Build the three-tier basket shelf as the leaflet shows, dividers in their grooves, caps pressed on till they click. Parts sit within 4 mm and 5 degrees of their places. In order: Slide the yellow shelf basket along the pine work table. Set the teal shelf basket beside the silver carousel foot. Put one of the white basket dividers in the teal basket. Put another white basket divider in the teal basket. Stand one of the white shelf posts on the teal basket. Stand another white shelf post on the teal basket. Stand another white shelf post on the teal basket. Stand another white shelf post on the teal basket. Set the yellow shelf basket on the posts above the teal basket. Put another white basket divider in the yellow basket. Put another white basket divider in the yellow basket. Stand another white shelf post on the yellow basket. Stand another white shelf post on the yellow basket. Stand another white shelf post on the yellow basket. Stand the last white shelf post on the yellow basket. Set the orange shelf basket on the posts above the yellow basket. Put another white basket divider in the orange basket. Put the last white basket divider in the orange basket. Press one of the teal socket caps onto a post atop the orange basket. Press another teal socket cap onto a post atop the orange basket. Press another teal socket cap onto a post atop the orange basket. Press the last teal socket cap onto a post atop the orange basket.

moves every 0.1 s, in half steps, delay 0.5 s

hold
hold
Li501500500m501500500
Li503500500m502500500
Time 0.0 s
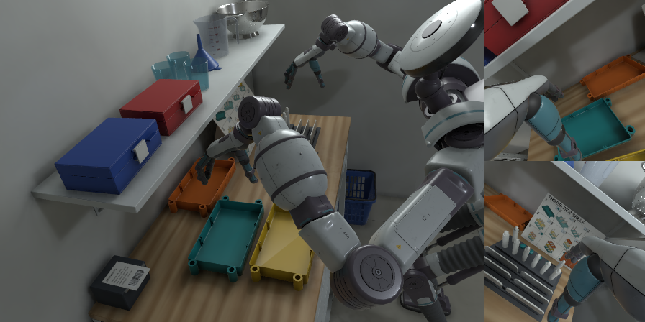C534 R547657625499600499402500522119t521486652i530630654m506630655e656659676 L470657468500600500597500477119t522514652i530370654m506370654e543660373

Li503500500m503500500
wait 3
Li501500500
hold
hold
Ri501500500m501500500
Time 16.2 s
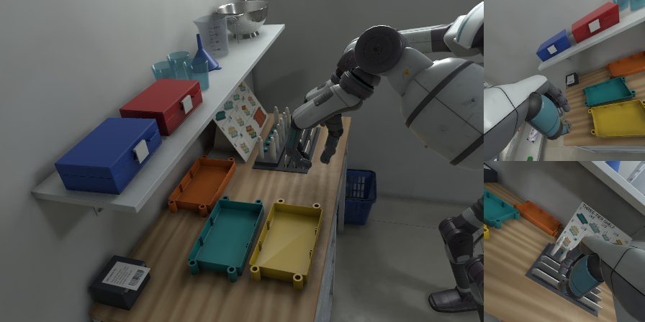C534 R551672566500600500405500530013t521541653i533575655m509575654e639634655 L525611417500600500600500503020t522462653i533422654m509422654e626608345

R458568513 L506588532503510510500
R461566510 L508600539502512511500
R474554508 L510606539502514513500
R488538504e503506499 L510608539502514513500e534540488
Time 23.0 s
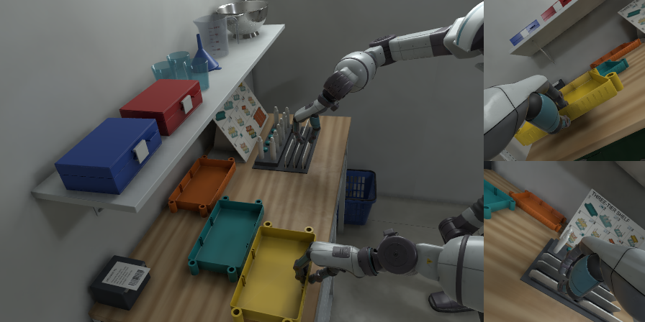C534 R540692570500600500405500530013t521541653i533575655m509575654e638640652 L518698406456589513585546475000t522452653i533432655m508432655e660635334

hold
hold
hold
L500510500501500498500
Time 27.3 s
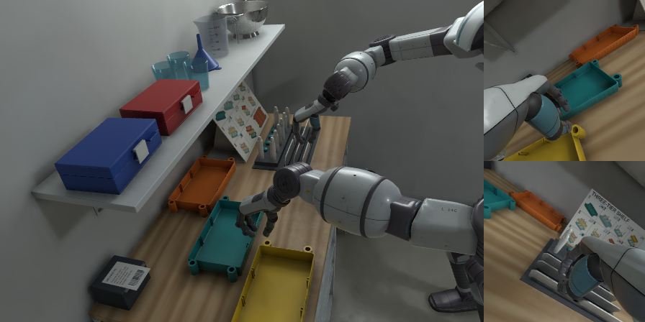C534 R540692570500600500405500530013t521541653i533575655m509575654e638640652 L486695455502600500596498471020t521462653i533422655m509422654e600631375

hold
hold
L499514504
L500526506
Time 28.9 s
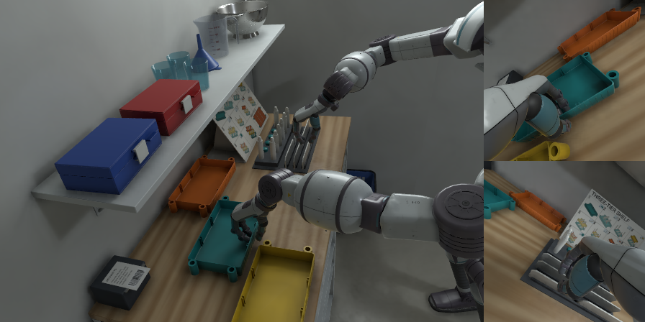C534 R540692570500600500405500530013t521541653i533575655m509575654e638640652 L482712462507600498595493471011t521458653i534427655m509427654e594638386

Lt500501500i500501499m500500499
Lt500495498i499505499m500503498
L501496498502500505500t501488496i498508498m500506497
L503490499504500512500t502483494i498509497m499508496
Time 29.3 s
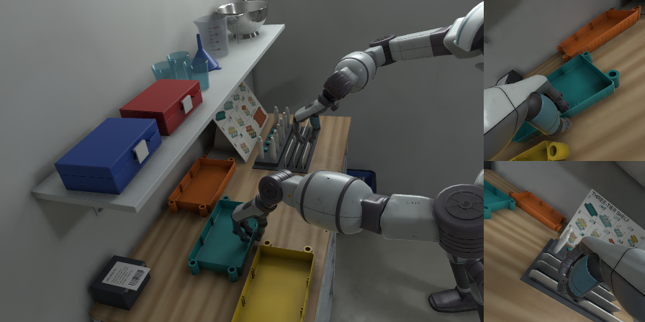C534 R540692570500600500405500530013t521541653i533575655m509575654e638640652 L482712462507600498595493471002t521455653i534433655m509433655e595638386

L503482499506498521500
L506476500508496526500
L507472498510496533500t502485495
L507468498510496537500i498508497
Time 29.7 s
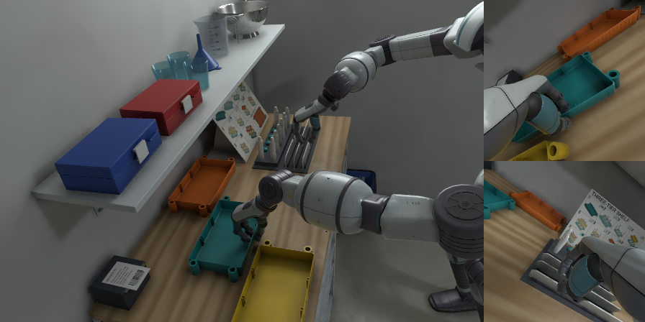C534 R540692570500600500405500530013t521541653i533575655m509575654e638640652 L482712462506600498596494471000t521454653i533435654m509434654e595638385

L507470498509498535500
L506474500509498530500
L504480499507498523500
L504486499505498516500
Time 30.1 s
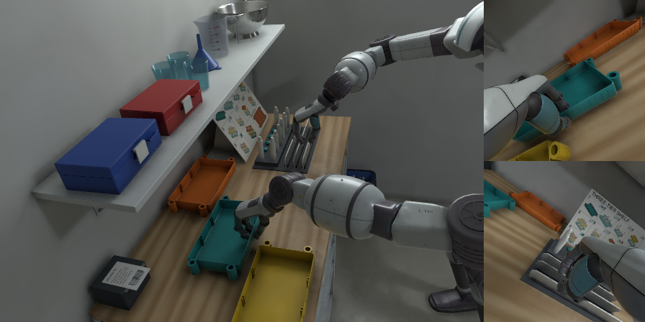C534 R540692570500600500405500530013t521541653i533575655m509575654e638640652 L482707461489599503596512473000t521453652i533435654m508434654e601641378

L502492501503500510500e511508493
Le503500497
hold
hold
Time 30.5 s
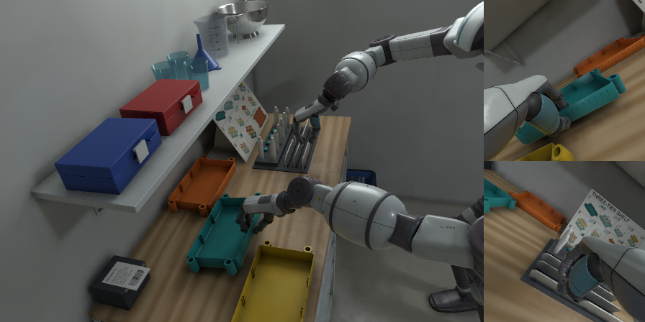C534 R540692570500600500405500530013t521541653i533575655m509575654e638640652 L483702461469595509592533476000t521453652i533434655m509433655e609647372

L500498500501500503500
hold
hold
hold
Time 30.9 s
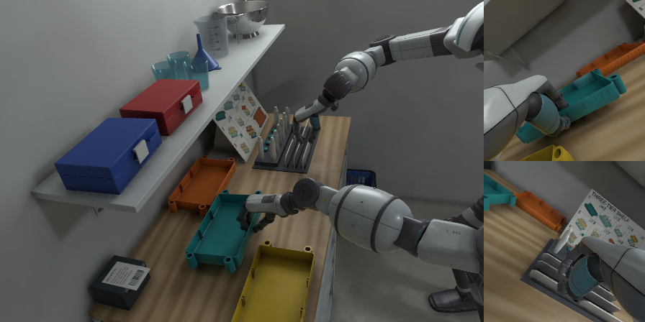C534 R540692570500600500405500530013t521541653i533575655m509575654e638640652 L483701461465593510590536477000t521453652i533434655m509433655e610648371

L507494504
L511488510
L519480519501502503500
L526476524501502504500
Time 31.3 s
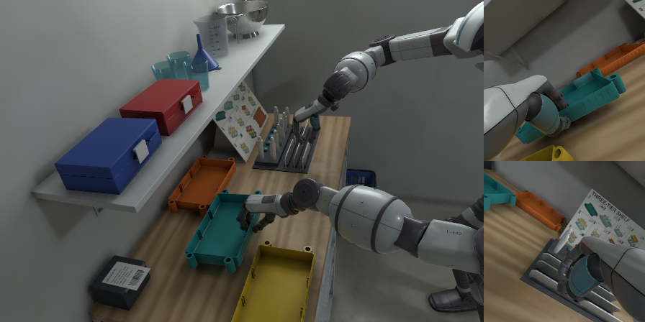C534 R540692570500600500405500530013t521541653i533575655m509575654e638640652 L483701461465593510590537477000t521453652i533434655m509433655e610648371

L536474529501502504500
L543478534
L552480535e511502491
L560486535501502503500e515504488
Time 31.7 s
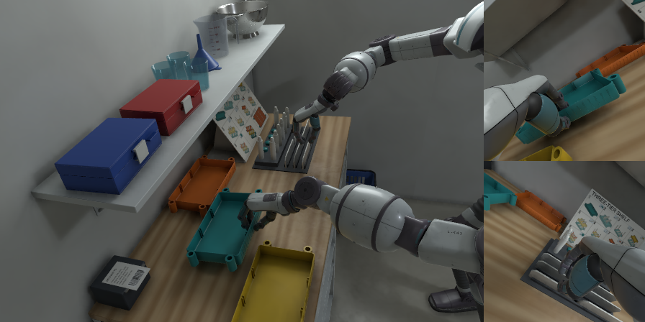C534 R540692570500600500405500530013t521541653i533575655m509575654e638640652 L485699463464593510590537477000t521452652i533434655m509433655e611648371

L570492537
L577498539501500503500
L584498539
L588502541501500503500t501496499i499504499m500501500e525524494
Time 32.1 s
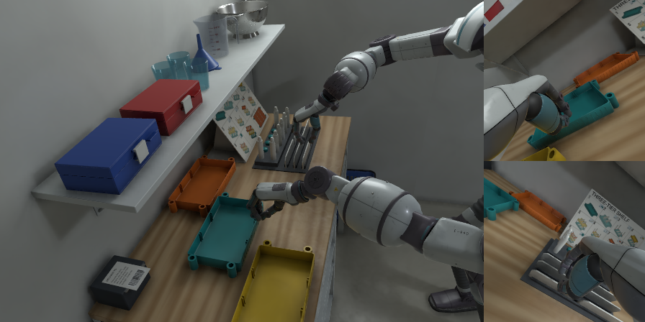C534 R540692570500600500405500530013t521541653i533575655m509575654e638640652 L493694470463592511589539476000t522448651i533437654m508437652e613649369

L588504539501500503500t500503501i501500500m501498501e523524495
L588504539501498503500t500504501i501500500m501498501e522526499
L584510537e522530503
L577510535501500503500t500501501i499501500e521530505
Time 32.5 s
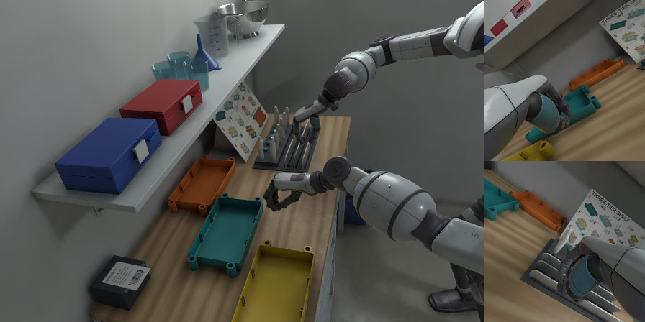C534 R540692570500600500405500530013t521541653i533575655m509575654e638640652 L508693477461591512588541476000t521448651i533437654m508437652e618654367

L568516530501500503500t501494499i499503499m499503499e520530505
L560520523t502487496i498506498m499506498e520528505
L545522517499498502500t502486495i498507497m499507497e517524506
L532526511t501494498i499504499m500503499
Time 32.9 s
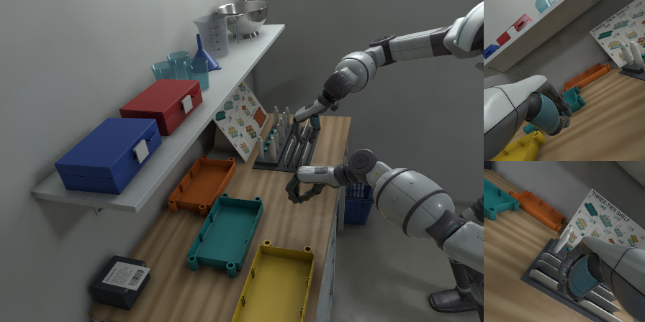C534 R540692570500600500405500530013t521541653i533575655m509575654e638640652 L526693484459590513587543478000t521452652i534436654m509435653e623659366

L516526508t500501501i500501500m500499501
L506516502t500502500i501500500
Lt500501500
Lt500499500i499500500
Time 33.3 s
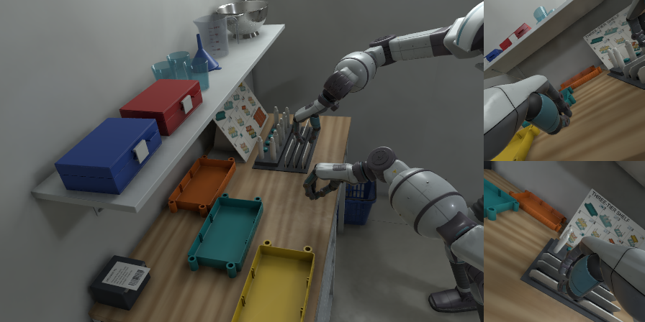C534 R540692570500600500405500530013t521541653i533575655m509575654e638640652 L538697489457589513587545478000t521449652i533438654m508438653e627664367

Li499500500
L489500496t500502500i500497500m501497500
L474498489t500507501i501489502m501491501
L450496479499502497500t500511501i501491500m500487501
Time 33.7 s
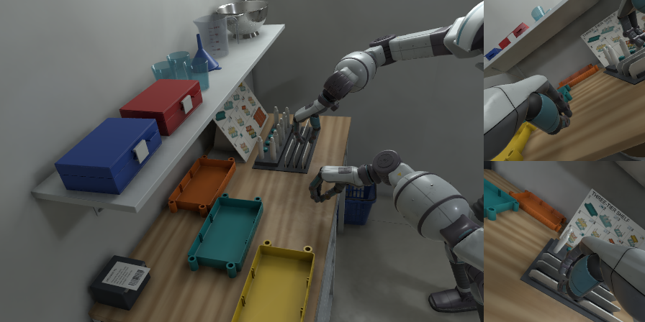C534 R540692570500600500405500530013t521541653i533575655m509575654e638640652 L540700490457589513587545478000t521451652i534437654m508437654e628667368

L432494470498502495500i500489500m500488501e477468492
L412492461498502495500m500493500e471460492
L401490456499502496500e468456495
L395490454499502496500e466458499
L395490454498502493500e463458502
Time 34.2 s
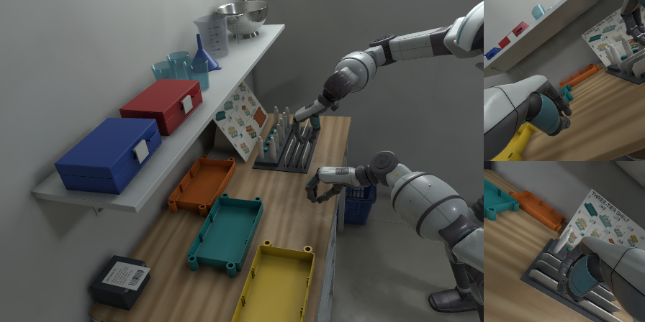C534 R540692570500600500405500530013t521541653i533575655m509575654e638640652 L535700488457590512587545478008t521457653i534429655m509429654e627665368

L395490454498502493500e461460508
L394488453498502495500e460458512
L395488454499502496500e459458514
L400488457499502496500e460460518
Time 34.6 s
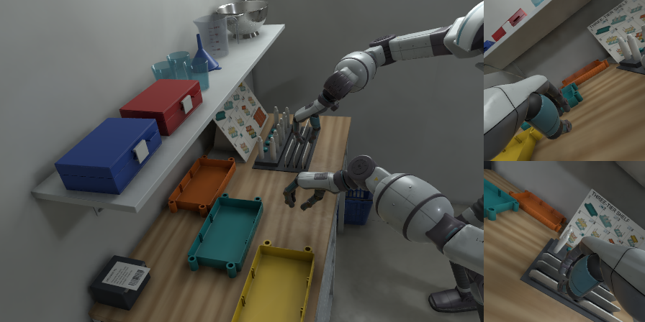C534 R540692570500600500405500530013t521541653i533575655m509575654e638640652 L516699480461591512588541476019t521462653i534422655m509422654e621657367

L417492463499502496500e464468517
L436494472499502497500e471476516
L462508483e483490511
L479516493
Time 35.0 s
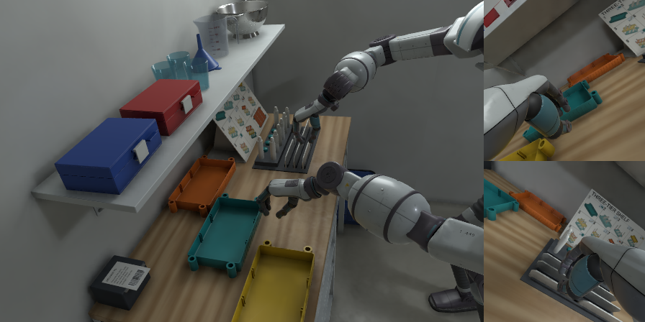C534 R540692570500600500405500530013t521541653i533575655m509575654e638640652 L495697471465593511589537474019t521462653i534422655m509422654e613648369

L492516497
hold
hold
hold
